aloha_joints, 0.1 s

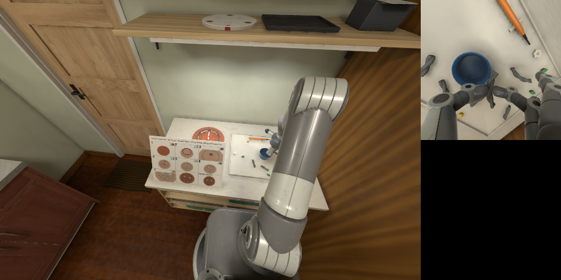R joints 11 39 -11 106 -3 31 16, 592 -207 932, 11 -11 -99, 67 -72 16, 7, tips 0 -17 159, 30 100 174, 0 13 161, -30 101 173. Torso joints 839. Base. Camera 16 164 1703, 63 6 -77, 10 -100 0
[0.187, 0.680, -0.186, 1.855, -0.047, 0.550, 0.279, 0.04, 0.000, -0.017, 0.159, 0.030, 0.100, 0.174, 0.000, 0.013, 0.161, -0.030, 0.101, 0.173, 0.839, 0.000, 0.000, 0.000]

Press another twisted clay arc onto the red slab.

[0.128, 0.650, -0.139, 1.902, -0.085, 0.524, 0.223, 0.00, 0.000, -0.013, 0.157, 0.030, 0.100, 0.174, 0.000, 0.006, 0.158, -0.030, 0.101, 0.173, 0.839, 0.000, 0.000, 0.000]
